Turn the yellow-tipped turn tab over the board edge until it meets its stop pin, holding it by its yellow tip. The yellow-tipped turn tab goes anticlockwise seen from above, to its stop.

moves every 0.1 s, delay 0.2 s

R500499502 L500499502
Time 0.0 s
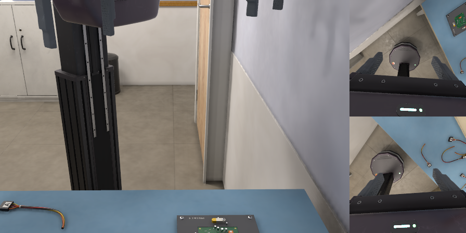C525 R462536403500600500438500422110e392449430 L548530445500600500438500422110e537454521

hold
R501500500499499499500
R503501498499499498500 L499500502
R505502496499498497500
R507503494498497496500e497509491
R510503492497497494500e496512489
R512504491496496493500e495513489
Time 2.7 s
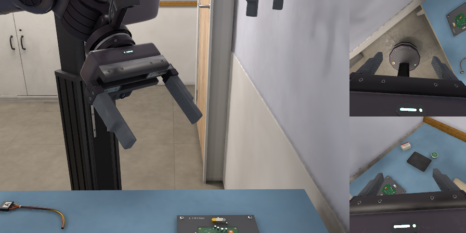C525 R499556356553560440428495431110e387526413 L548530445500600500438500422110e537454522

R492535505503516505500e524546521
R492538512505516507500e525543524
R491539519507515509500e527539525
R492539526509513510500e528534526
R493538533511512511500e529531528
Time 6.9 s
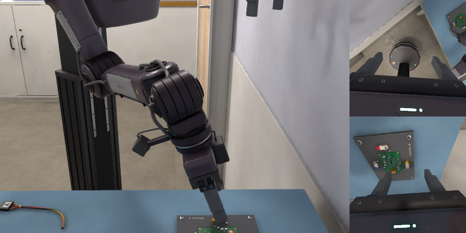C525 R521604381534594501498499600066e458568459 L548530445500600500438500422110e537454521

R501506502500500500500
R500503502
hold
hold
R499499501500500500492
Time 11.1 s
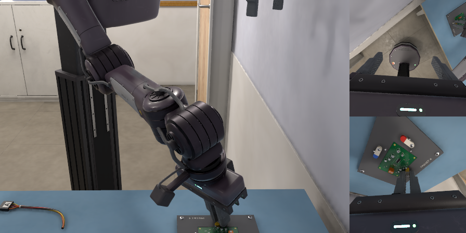C525 R522612380524594524429500571008e464561446 L548530445500600500438500422110e537454521

R501499501500481500500
R501499501500482500500
R501499501500482500500
R501499501500482500500
R501499501500482500500
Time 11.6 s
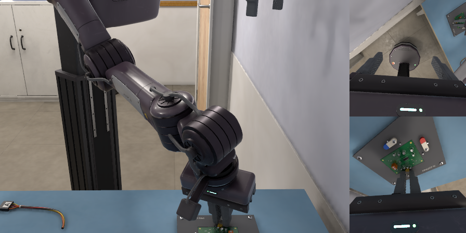C525 R522612380514594531409500541008e465556439 L548530445500600500438500422110e537454521

R501499501500482500500
R500499501500483500500
R500499501500486500500
R500499501500490500500
R501499501500494500500
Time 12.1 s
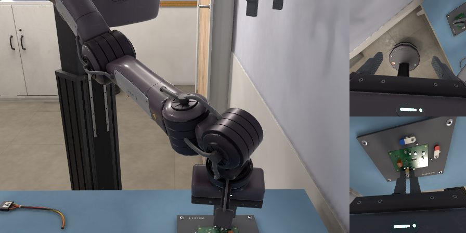C525 R523611380503594534400500507008e467550432 L548530445500600500438500422110e537454521

R501499501500498500510
R501499501499500500503
hold
hold
hold
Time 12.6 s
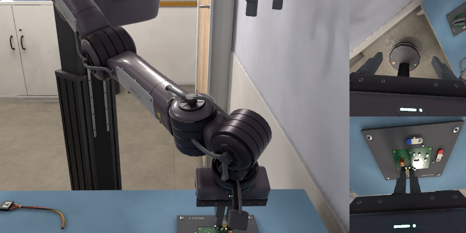C525 R523611380499594535400500497008e467547430 L547530445500600500438500422110e537454521

hold
hold
hold
hold
hold
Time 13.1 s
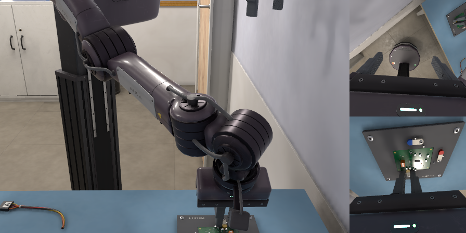C525 R523612379499594534400500497011e467547430 L548530445500600500438500422110e537454521

hold
R500498503
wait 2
R499496503
R499493503
R499488503
R499486503
R499490502
hold
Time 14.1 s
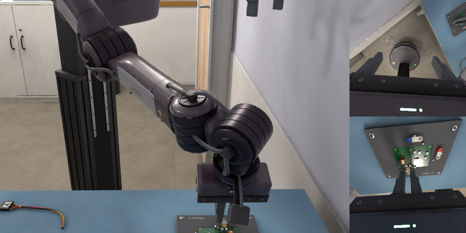C525 R524609380499594534400500497011e467548431 L548530445500600500438500422110e537454522

Re501498499
R500499502500500500534
R499492504498500500500
R496480505494500500500
R493471508491500500500
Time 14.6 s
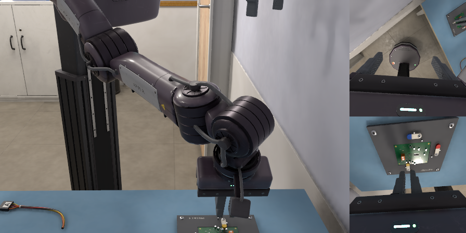C525 R524607380499594534400500497011e468549433 L548530445500600500438500422110e537454521

R491466511490500500500e491518517
R491470511492500500500
R492481508494500500500
R495491504496500500500
R498497502
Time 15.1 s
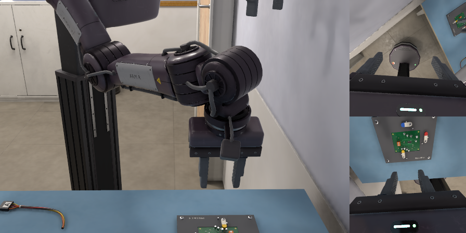C525 R520593384500598520400500498045e464558442 L548530446500600500438500422110e537453521

hold
hold
hold
hold
hold
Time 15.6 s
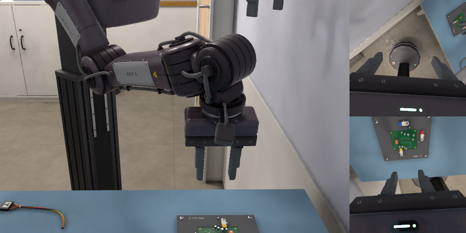C525 R519591384500599516400500498045e463560443 L548530445500600500438500422110e537454521

hold
hold
hold
hold
hold
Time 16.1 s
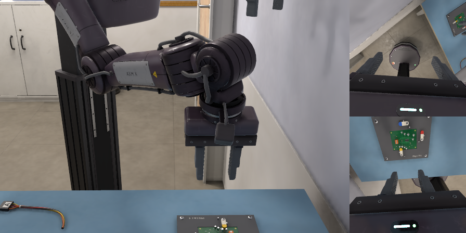C525 R519591384500599517400500498045e463560443 L548530445500600500438500422110e537454521

done
